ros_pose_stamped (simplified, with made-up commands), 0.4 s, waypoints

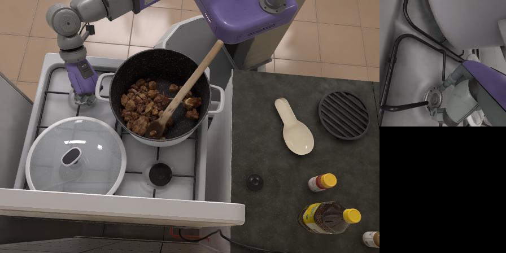R 607 213 -9, 45 4 -89, -36 92 -14, 18, tips 13 17 122, 15 68 123, 7 33 70, -8 28 64, -17 31 56. Camera 546 645 825, -20 -25 -95, -90 44 7
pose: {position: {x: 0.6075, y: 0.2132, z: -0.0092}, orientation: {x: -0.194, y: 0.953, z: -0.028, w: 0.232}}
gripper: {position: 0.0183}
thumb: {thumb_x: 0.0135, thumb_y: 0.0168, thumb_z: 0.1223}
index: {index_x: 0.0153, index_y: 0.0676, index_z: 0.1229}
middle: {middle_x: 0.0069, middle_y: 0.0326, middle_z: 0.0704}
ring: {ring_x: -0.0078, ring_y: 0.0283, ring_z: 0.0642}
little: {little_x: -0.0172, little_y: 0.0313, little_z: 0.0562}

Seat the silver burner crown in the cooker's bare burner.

pose: {position: {x: 0.6074, y: 0.2132, z: -0.0091}, orientation: {x: -0.194, y: 0.953, z: -0.028, w: 0.232}}
gripper: {position: 0.0233}
thumb: {thumb_x: 0.0133, thumb_y: 0.0116, thumb_z: 0.1224}
index: {index_x: 0.0150, index_y: 0.0713, index_z: 0.1228}
middle: {middle_x: 0.0068, middle_y: 0.0327, middle_z: 0.0714}
ring: {ring_x: -0.0078, ring_y: 0.0283, ring_z: 0.0646}
little: {little_x: -0.0168, little_y: 0.0314, little_z: 0.0567}
